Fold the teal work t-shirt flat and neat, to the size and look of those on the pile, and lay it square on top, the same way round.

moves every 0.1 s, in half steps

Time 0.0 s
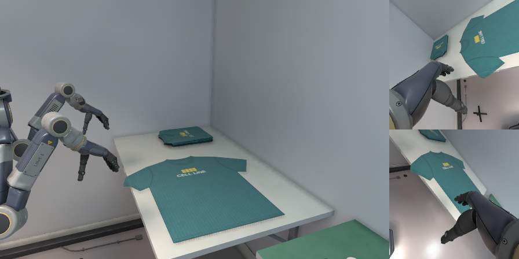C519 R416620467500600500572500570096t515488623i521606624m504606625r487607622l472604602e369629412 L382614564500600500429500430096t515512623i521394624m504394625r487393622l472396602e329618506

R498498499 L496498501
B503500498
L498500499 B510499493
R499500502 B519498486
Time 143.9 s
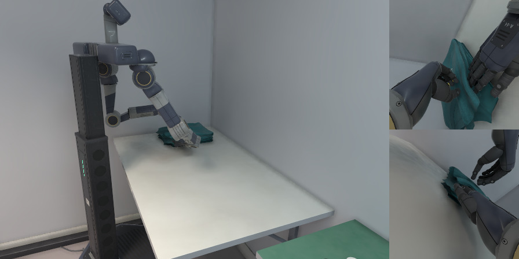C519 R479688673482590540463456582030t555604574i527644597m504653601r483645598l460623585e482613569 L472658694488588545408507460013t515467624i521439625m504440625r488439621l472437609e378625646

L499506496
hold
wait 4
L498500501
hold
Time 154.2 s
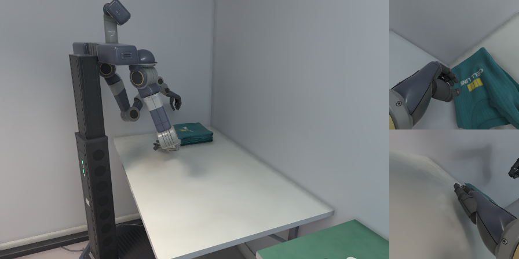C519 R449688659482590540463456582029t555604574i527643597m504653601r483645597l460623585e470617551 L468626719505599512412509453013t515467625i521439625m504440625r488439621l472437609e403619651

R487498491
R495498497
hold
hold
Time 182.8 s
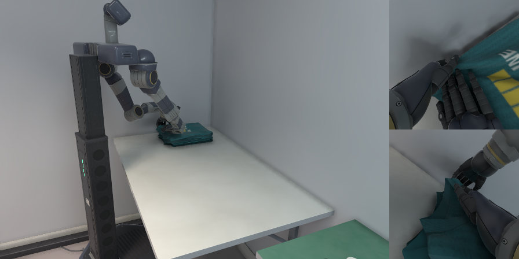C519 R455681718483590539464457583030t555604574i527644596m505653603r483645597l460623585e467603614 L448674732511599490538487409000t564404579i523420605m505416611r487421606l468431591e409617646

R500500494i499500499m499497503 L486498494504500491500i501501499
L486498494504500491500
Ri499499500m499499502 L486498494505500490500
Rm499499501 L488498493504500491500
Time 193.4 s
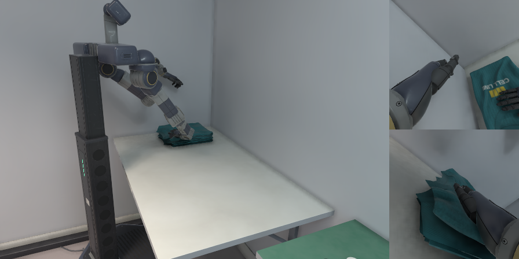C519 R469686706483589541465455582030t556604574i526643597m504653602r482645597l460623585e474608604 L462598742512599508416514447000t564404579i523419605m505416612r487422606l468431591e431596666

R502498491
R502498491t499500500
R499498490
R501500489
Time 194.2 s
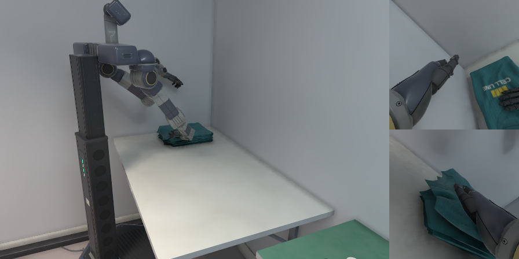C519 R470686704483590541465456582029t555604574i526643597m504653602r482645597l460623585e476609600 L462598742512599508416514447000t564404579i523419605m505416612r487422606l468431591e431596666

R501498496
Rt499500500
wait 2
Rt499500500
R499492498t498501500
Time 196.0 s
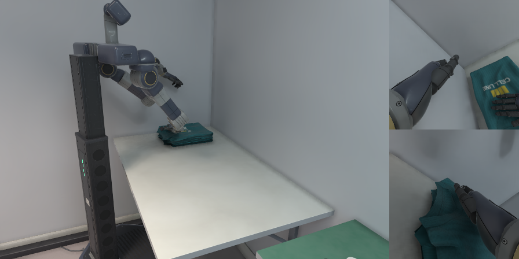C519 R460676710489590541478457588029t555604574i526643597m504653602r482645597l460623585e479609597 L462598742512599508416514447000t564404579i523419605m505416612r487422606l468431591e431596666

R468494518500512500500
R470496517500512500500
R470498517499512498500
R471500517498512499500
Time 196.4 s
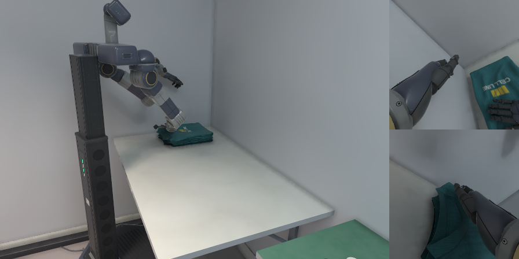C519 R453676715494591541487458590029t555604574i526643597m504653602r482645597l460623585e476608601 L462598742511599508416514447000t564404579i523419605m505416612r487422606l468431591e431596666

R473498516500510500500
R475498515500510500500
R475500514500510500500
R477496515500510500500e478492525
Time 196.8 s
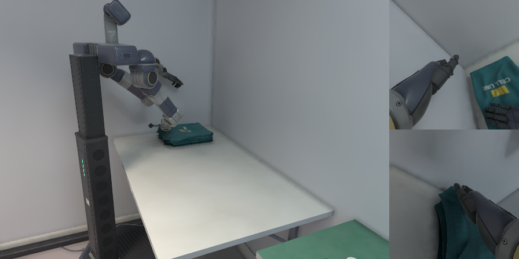C519 R447676719497591541495459591029t555604574i526643597m504653602r482645597l460623585e471608606 L462598742511599508416514447000t564404579i523419605m505416612r487422606l468431591e431596666

R479500512499510498500e481490526
R481498512499508498500e479494521
R481502507500506500500e480498516
R487500506500504500500e482498511
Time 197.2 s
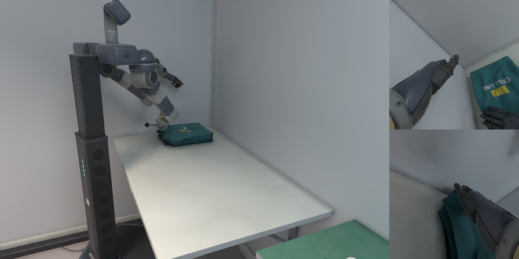C519 R443677722500591541500459591029t555604574i526643597m504653602r482645597l460623585e467606611 L462598742512599508416514447000t564404579i523419605m505416612r487422606l468431591e431596666

R494502502500502500500e487500506
R498504501
R500508500
R498508501
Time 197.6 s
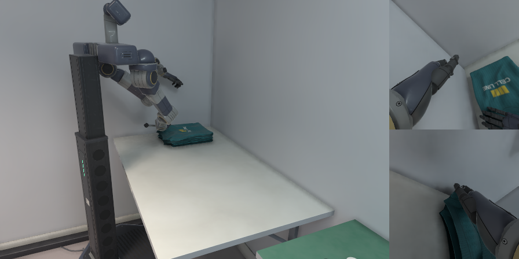C519 R442678723500591541501459591029t555604574i526643597m504653602r482645597l460623585e464607612 L462598742512599508416514447000t564404579i523419605m505416612r487422606l468431591e431596666

R498510501
R498510501
R498510501
R496508501
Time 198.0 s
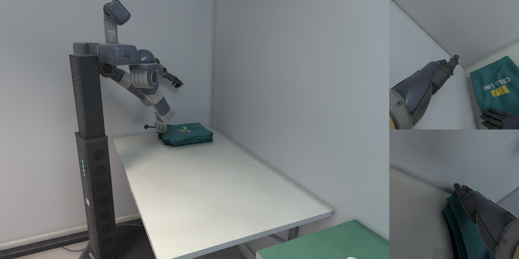C519 R442681724500591541501459591029t555604574i526643597m504653602r482645597l460623585e460607613 L462598742512599508416514447000t564404579i523419605m505416612r487422606l468431591e431596666

R498508501
R498508501
R498506499
R499502498
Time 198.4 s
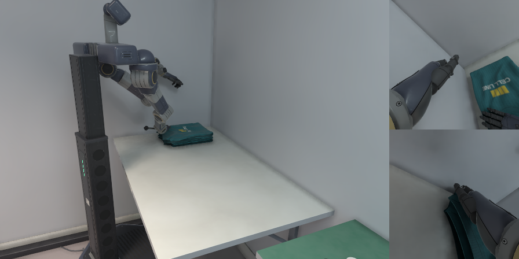C519 R442683725500591541501459591029t555604574i526643597m504653602r482645597l460623585e457605616 L462598742512599508416514447000t564404579i523419605m505416612r487422606l468431591e431596666

hold
R499498496
hold
hold
hold
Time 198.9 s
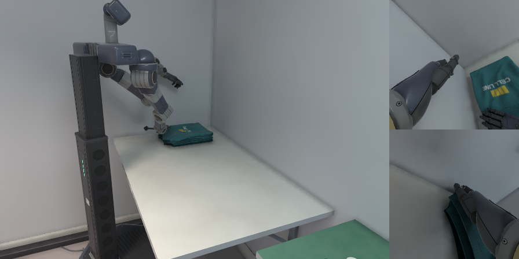C519 R442683725500591541501459591029t555604574i526643597m504653602r482645597l460623585e457605617 L462598742512599508416514447000t564404579i523419605m505416612r487422606l468431591e431596666

R499500496
R499502496
R499502498r501500501
R498504499
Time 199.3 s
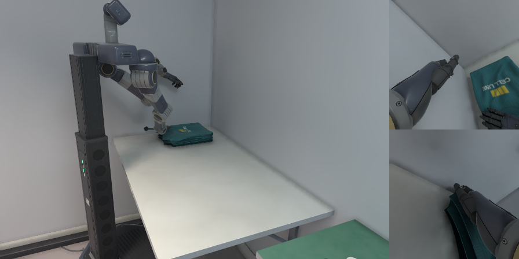C519 R442684725500591541501459591029t555604574i526643597m504653602r483646597l460623585e456604618 L462598742512599508416514447000t564404579i523419605m505416612r487422606l468431591e431596666

R498504499l501499501
R499504496
R499502496r500499501
R498502499
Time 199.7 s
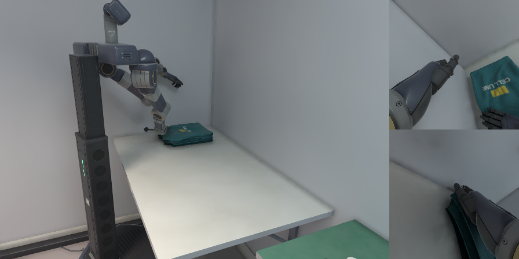C519 R441686725500591541501459591029t555604574i526643597m504653602r483645597l460623585e454603619 L462598742512599508416514447000t564404579i523419605m505416612r487422606l468431591e431596666

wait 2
Rr500499501
hold
Rl500499502
Rr499499501
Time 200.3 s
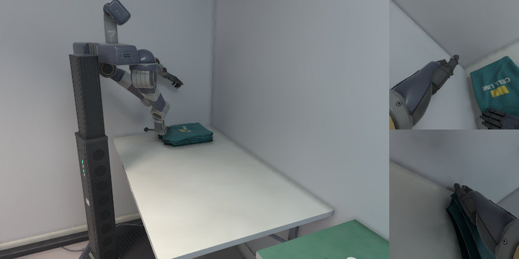C519 R441686725500591541501459591029t555604574i526643597m504653602r483645597l460624585e453602620 L462598742512599508416514447000t564404579i523419605m505416612r487422606l468431591e431596666

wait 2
Rr500499501
hold
R500500492498500501500l501499500
R499498488
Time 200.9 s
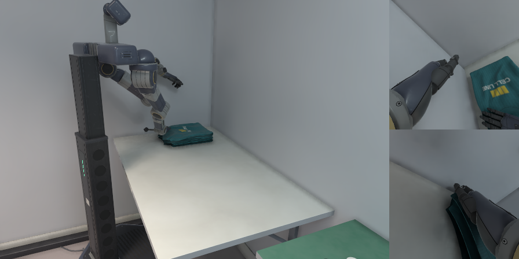C519 R441686725501591541501459591029t555604574i526643597m504653602r482645597l460623585e453603620 L462598742512599508416514447000t564404579i523419605m505416612r487422606l468431591e431596666

R500496485496500501500
R501494487
R499488490l500499501
R500476492
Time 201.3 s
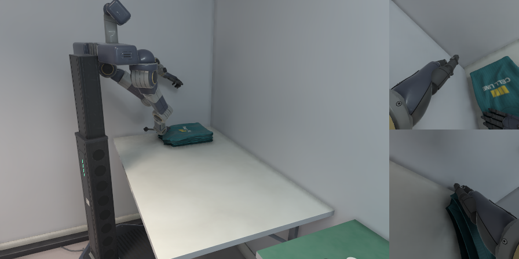C519 R441685724500592540501460592029t555604574i526643597m504653602r482645597l461623584e457606616 L462598743512599507416514447000t564404579i523419605m505416612r487422606l468431591e431596666

R502468493
R502464493
R505468488499498498500
R511474482499496498500r500501499
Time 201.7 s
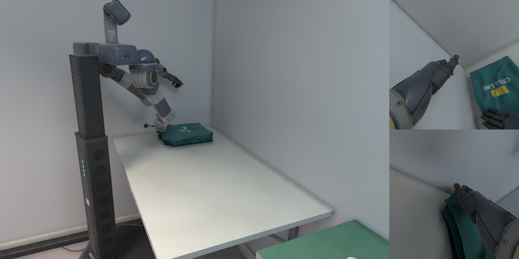C519 R442678722500592540501460592029t555604574i526643597m504653602r482644598l460622585e463608610 L462598742512599507416514447000t564404579i523419605m505416612r487422606l468431591e431596666

R517478472500492500500l500501500
R524482462500490500500
R530484454500490500500
R536488450500492500500
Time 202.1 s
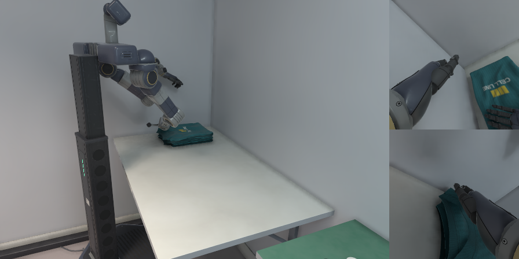C519 R447674715498592540495460592029t555604574i526643597m504653602r482645597l460623585e475608602 L462598742512599507416514447000t564404579i523419605m505416612r487422606l468431591e431596666

R538492452500492500500
R537498454501490502500
R537500456501490502500
R539500455498490501500
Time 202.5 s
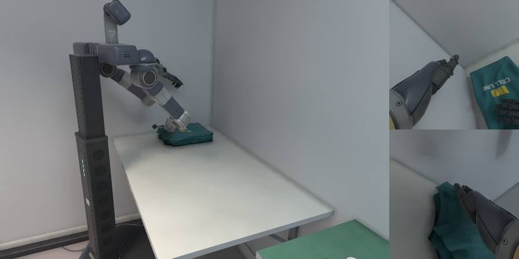C519 R455673705495591540489459591029t555604574i526643597m504653602r482645597l460623585e484607592 L462598742512599507416514447000t564404579i523419605m505416612r487422606l468431591e431596666

R543500454498490501500
R547500453500490500500
R546500451500490500500
R546500451500490500500
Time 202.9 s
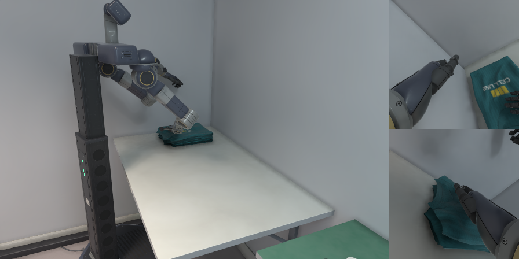C519 R465673694492591540482459590029t555604574i526643597m504653602r482645597l460623585e493603583 L462598742512599507416514447000t564404579i523419605m505416612r487422606l468431591e431596666

R544500452500490500500
R544500452500492500500
R542500452500492500500
R543500454500490500500
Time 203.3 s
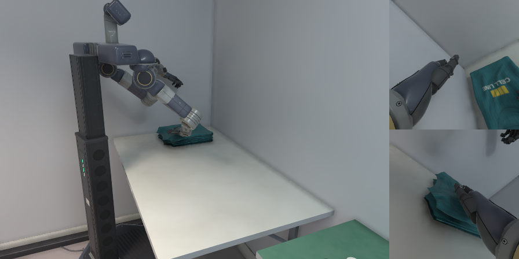C519 R475674684489591540476459588029t555604574i526643597m504653602r482645597l460623585e497600574 L462598742512599508416514447000t564404579i523419605m505416612r487422606l468431591e431596666

R542500457501490502500
R540502457501492502500
R538502458500494500500
R535502461500494500500
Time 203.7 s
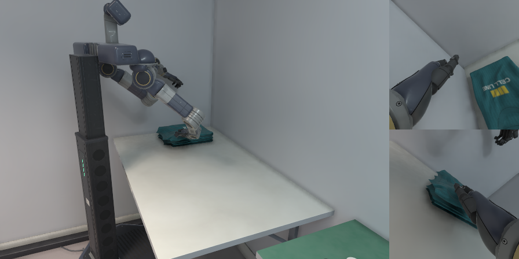C519 R485674674486591540471458586029t555604574i526643597m504653602r482645597l460623585e500598567 L462598742511599508416514447000t564404579i523419605m505416612r487422606l468431591e431596666

R533502463
R531502464500496500500
R530502466501496502500
R528504469502496501500
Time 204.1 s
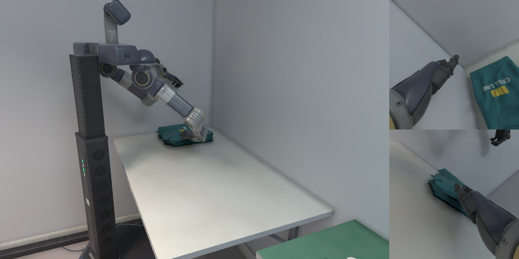C519 R492675667484590540468457585029t555604574i526643597m504653602r482645597l460623585e500597562 L462598742511599508416514447000t564404579i523419605m505416612r487422606l468431591e431596666

R525504470
R523504471500498500500
R523502472500498500500
R520502475500496500500
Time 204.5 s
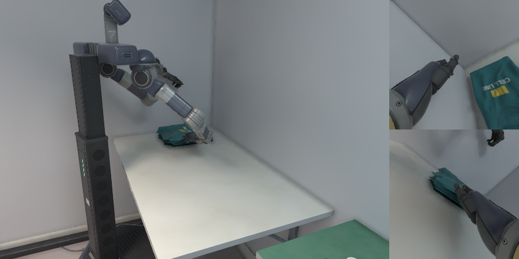C519 R498676660483590541467456583029t555604574i526643597m504653602r482645597l460623585e500597559 L462598742511599508416514447000t564404579i523419605m505416612r487422606l468431591e431596666

R517502479
R515502481500498500500
R511502487
R504500493
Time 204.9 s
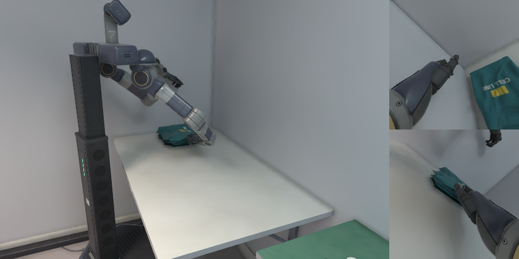C519 R501676656483590541465456583029t555604574i526643597m504653602r482645597l460623585e500596558 L463598742511599508416514447000t564404579i523419605m505416612r487422606l468431591e431596666

hold
hold
R498500501
hold
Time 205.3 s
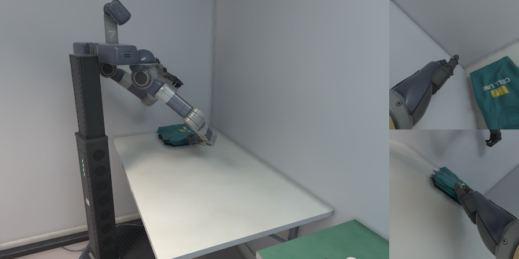C519 R502677656483590540465456583029t555604574i526643597m504653602r482645597l460623585e500596558 L462598742511599508416514447000t564404579i523419605m505416612r487422606l468431591e431596666

R499498496500502500500
R501496489500508500500
R503494482498514501500e489506468
R504492478498518499500e489504462
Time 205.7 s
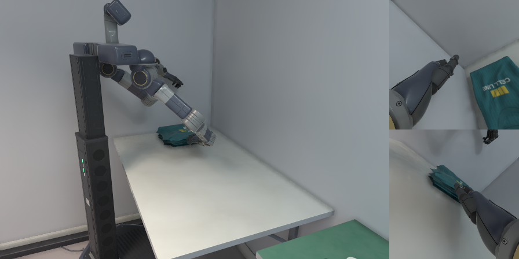C519 R503676654485590541472457586029t555604574i526643597m504653602r482645597l460623585e499597554 L463598742511599508416514447000t564404579i523419605m505416612r487422606l468431591e431596666

R504492478498520499500
R505492476496522499500
R507492473496522499500
R506490471496524499500
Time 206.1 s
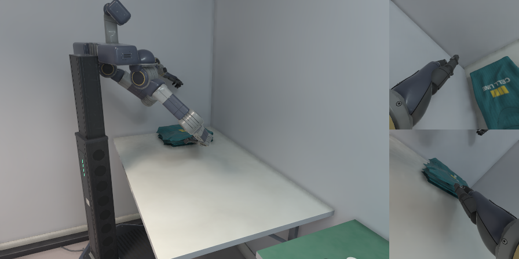C519 R505674648493591540487459590029t555604574i526643597m504653602r482645597l460623585e497596544 L463598742511599508416514447000t564404579i523419605m505416612r487422606l468431591e431596666

R504490470496526499500
R504490470496526499500
R506490469496528499500
R506490469496528499500
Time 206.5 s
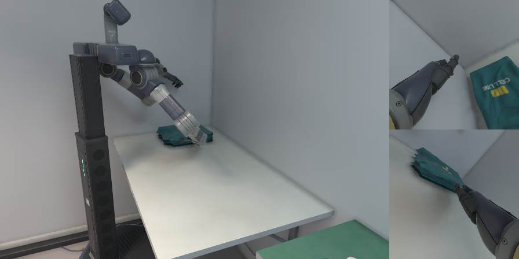C519 R506672641502593538506462592029t555604574i526643597m504653602r482645597l460623585e492595535 L463598742511599508416514447000t564404579i523419605m505416612r487422606l468431591e431596666

R504490470496526499500
R504490472496526501500
R504490472494526502500
R502490472494526502500
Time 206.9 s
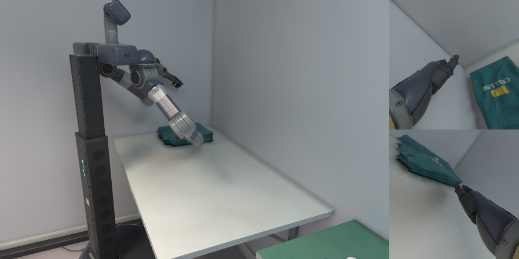C519 R508670634508594533525466591029t555604574i526643597m504653602r482645597l460623585e488594527 L463598742511599508416514447000t564404579i523419605m505416612r487422606l468431591e431596666

R501492475496524501500
R500492479498520501500
R501492481498518499500
R499494482496516499500
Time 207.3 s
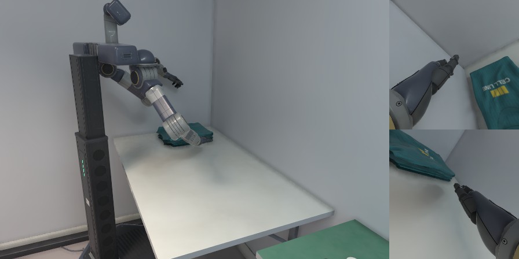C519 R509669630513595529539468586029t555604574i526643597m504653602r482645597l460623585e482595523 L463598742511599508416514447000t564404579i523419605m505416612r487422606l468431591e431596666

R498496486496512501500
R498496494
R499498498500502500500
hold
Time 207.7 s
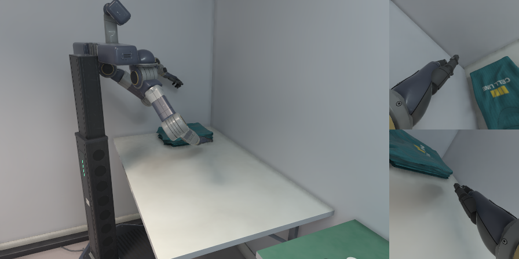C519 R509669628513595528543469585029t555604574i526643597m504653602r482645597l460623585e481595522 L463598742511599508416514447000t564404579i523419605m505416612r487422606l468431591e431596666

hold
hold
hold
R497500503
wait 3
Lt501502502i500500502
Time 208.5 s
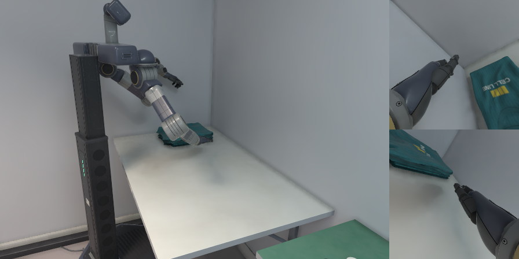C519 R509669629514595528543469585029t555604574i526643597m504653602r482645597l460623585e481595522 L463598742511599508416514447000t564404579i523419605m505416612r487422606l468431591e431596666

Lt511519513i500495510m500498502r500499501l500500501
Lt508550532i499485518m500494506r500493507l501496506
Lt481577541i499474514m499484512r501483513l502484513
Lt446584529i499482506m499483510r501477512l502469510
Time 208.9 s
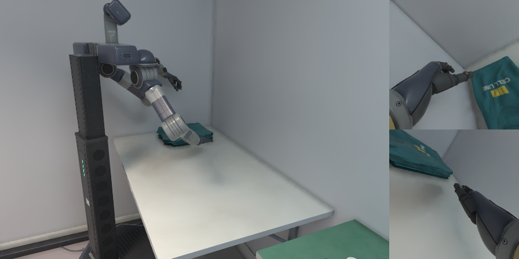C519 R509669629514595528543469585029t555604574i526643597m504653602r482645597l460623585e481595522 L463598742511599508416514447054t562468620i522395624m504403622r487408618l470418602e431596666

Lt446559512i499494501m499490505r501481507l503472503
Lt471530499m500494502l502484498
Lt492512497l501496499
Lt494504498
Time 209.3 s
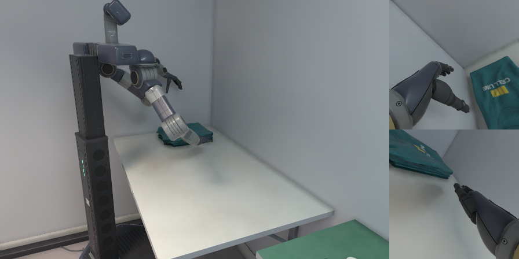C519 R509669629513595528543469585029t555604574i526643597m504653602r482645597l460623585e481595522 L463598742511599508416514447096t520512623i521394624m504394625r488393622l471396602e431596666

hold
Lt496500500
hold
Ll500499499
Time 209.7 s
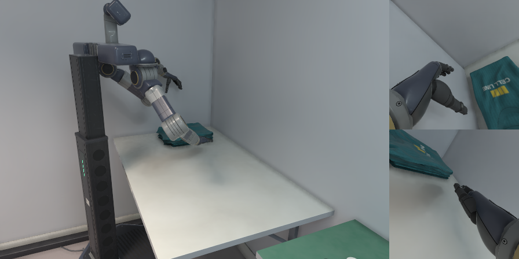C519 R509669629513595528543469585029t555604574i526643597m504653602r482645597l460623585e481595522 L463598742511599508416514447096t515513623i521394624m504393625r488393622l472397603e431596666

hold
hold
hold
hold
